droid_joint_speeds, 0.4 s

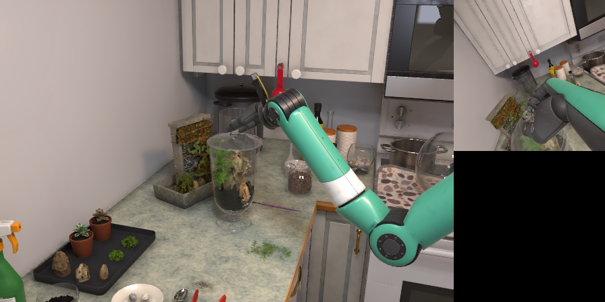R joints 17 33 105 -35 -80 95, 767 -327 1222, 82 -20 -53, -23 -97 0, 20, tips 22 38 153, 30 80 154, 6 76 153. Camera 411 843 1577, 29 -90 -33, -95 -31 0

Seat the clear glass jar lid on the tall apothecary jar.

[0.00, 0.00, 0.00, 0.00, 0.00, 0.00, 0.70, -0.009, -0.083, 0.018, 0.002, 0.074, 0.016, 0.000, 0.040, 0.004]
